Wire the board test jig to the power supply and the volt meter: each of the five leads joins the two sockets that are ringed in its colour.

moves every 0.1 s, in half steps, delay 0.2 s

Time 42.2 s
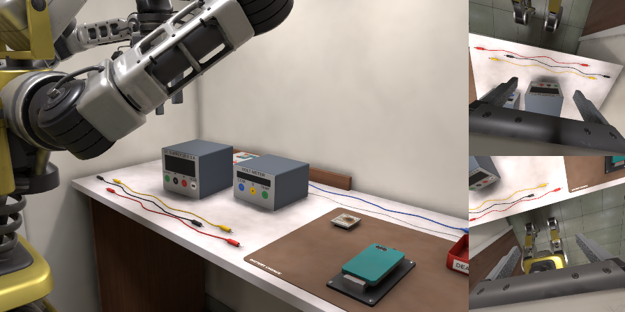C515 R464524450500600500569500427110e509481395 L444540514500600500431500572110e378496541

hold
B500500495
B500500481
B500500463
L503500498 B500500448
R501500497 B500500440
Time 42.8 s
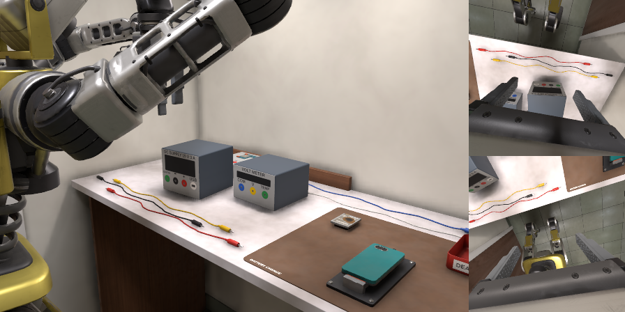C515 R465524448500600500566500425110e508481392 L447540512500600500434501575110e380496541

B500500439
B500500445
B500500457
B500500473
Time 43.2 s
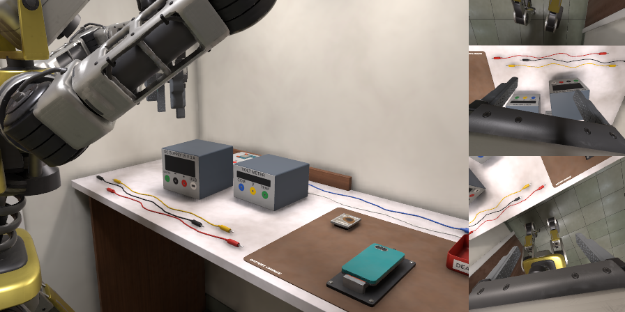C515 R469524435500600500551500414110e501481374 L463540502500600500448500586110e401496543

L499500501 B502500490
R500500503 L497500503 B511500502
B526500508
B541500511
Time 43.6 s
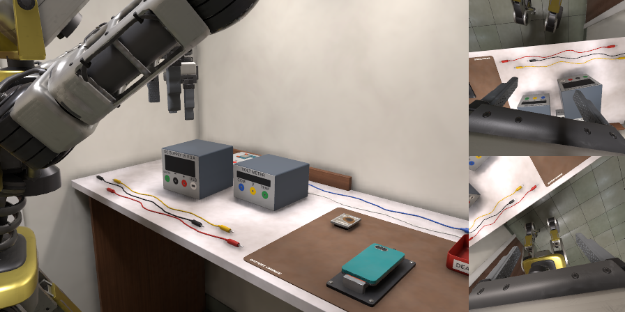C515 R470524431500600500545500411110e497481365 L468540498500600500454500589110e413496542

B551501512
B554501512
B551501511
B542500510
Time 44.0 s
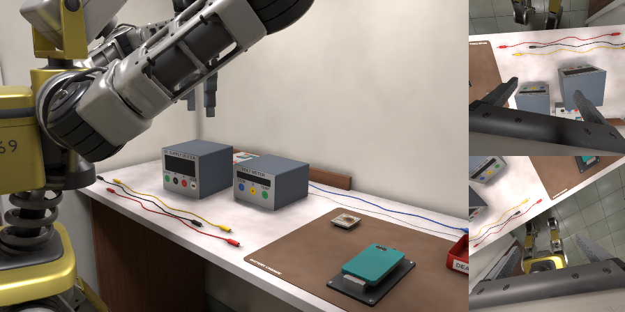C515 R486524442500600500548500412110e512481375 L482540509500600500451500587110e423496550

B529500507
B512500503
B501500504
B497500511
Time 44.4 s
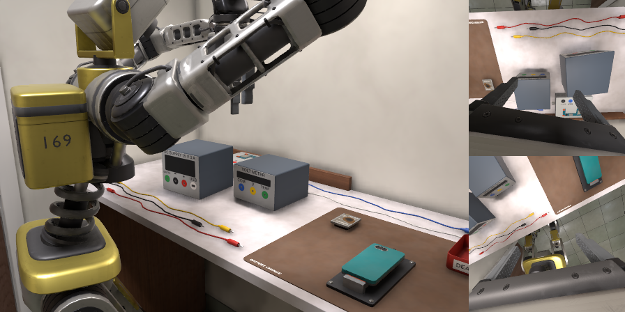C515 R501524453500600500550500414110e530481388 L495540519500600499449500586110e435496560

B498500520
B499500529
B499500537
B499500545
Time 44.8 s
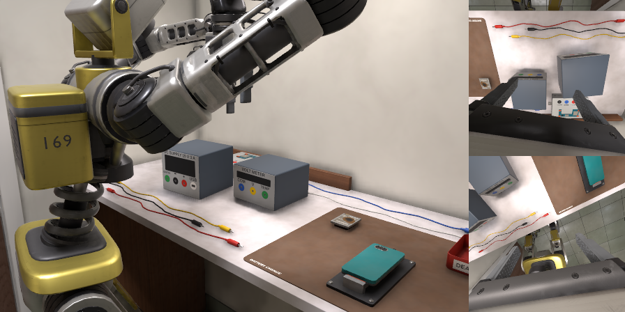C515 R499524455500600500554500416110e532481391 L490540521500600500445500584110e431496560

R498500501 L498500501 B498500552
L498500501 B498500559
B498500564
B497500569
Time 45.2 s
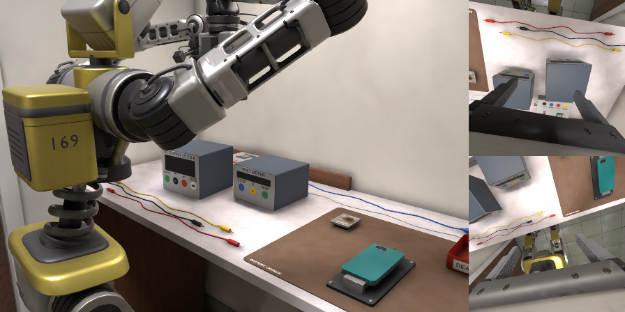C515 R495524464500600500566500425110e537481405 L477540529500600500434500575110e415496558

B497499574
B497499577
B497500579
B497500580
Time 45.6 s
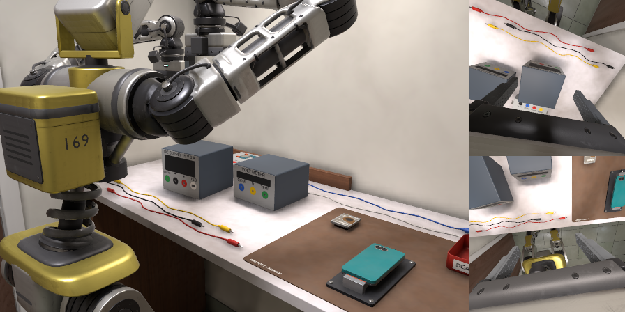C515 R487524477500600500581500441110e541481427 L456540536501600500419501559110e389496552

L498500501 B497500581
R500500500 B497500581
B497500579
B497500576
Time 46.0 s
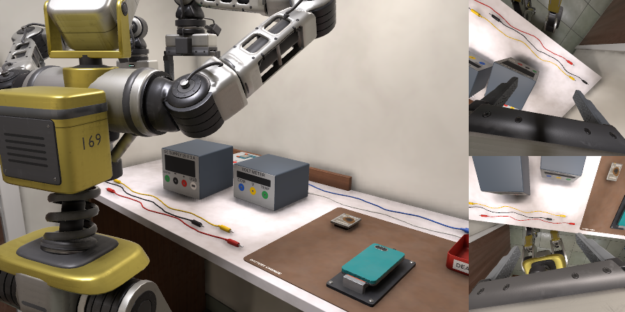C515 R475524489500600500593500462110e540481453 L430540538501600500407501537110e362496537

B497500573
B497499569
B498499563
B498500557
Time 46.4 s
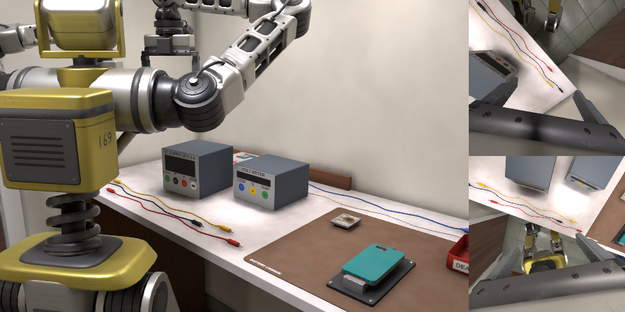C515 R462524497500600500599500485110e532481478 L406540534501600500401501515110e340496517

B498500551
L500500500 B498500544
B499500536
R502500501 L502500501 B499500528
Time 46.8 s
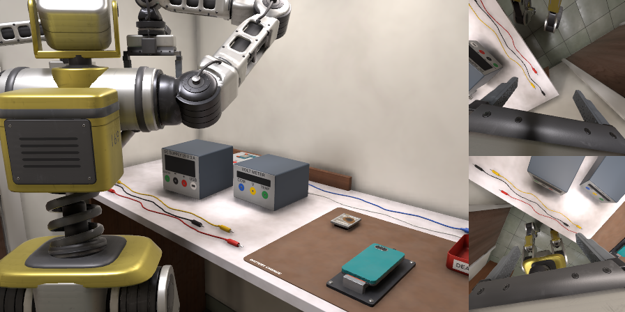C515 R451524501500600500600500502110e523481495 L390540528501600500400501498110e327496499

R502500501 B499500519
L502500501 B499500510
hold
hold
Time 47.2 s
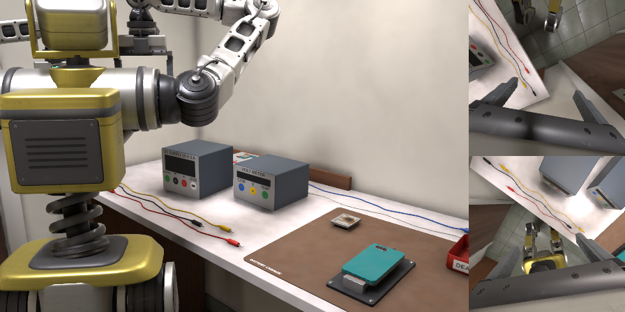C515 R446524502500600500600500509110e517481503 L383540525501600500400501490110e321496489

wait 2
E499500
E486500
E459500
E426500
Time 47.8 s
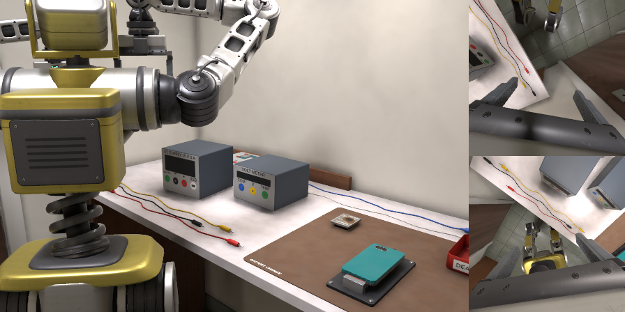C515 R446524502500600500600500509110e517481503 L383540525500600500400500490110e321496489

E394500
E372500
E361500
E363500
